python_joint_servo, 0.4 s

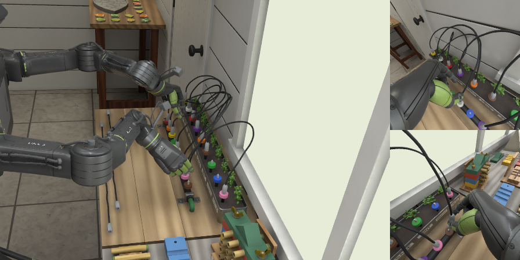R joints 95 27 -104 96 41 -87 157, 625 -129 128, 58 25 -77, 38 -92 0, 3, tips 15 33 124, 16 58 126, 7 45 63, -10 43 56, -22 41 51. L joints 90 18 -80 79 43 -98 125, 646 94 192, 40 -23 -89, -47 -88 1, 15, tips 16 -26 124, 15 -69 125, 6 -43 73, -10 -39 64, -22 -40 58. Torso joints 394. Base. Camera 327 -1168 936, 24 82 -53, 97 -23 9
right.servo_j([1.650, 0.466, -1.808, 1.671, 0.720, -1.515, 2.735])
right.gripper.move(0.003)
right.move_thumb(0.015, 0.033, 0.124)
right.move_index(0.016, 0.058, 0.126)
right.move_middle(0.007, 0.045, 0.063)
right.move_ring(-0.010, 0.043, 0.056)
right.move_little(-0.022, 0.041, 0.051)
left.servo_j([1.562, 0.309, -1.392, 1.384, 0.750, -1.710, 2.186])
left.gripper.move(0.015)
left.move_thumb(0.016, -0.026, 0.124)
left.move_index(0.015, -0.069, 0.125)
left.move_middle(0.006, -0.043, 0.073)
left.move_ring(-0.010, -0.039, 0.064)
left.move_little(-0.022, -0.040, 0.058)
torso.move(0.394)
base.move(0.000, 0.000, 0.000)

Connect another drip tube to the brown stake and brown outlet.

right.servo_j([1.608, 0.396, -1.825, 1.600, 0.695, -1.499, 2.761])
right.gripper.move(0.000)
right.move_thumb(0.014, 0.041, 0.122)
right.move_index(0.017, 0.049, 0.123)
right.move_little(-0.021, 0.041, 0.051)
left.servo_j([1.629, 0.465, -1.359, 1.558, 0.835, -1.782, 2.160])
left.move_thumb(0.015, -0.026, 0.124)
left.move_index(0.015, -0.068, 0.125)
left.move_middle(0.006, -0.044, 0.073)
left.move_ring(-0.010, -0.040, 0.066)
left.move_little(-0.021, -0.039, 0.060)
torso.move(0.388)
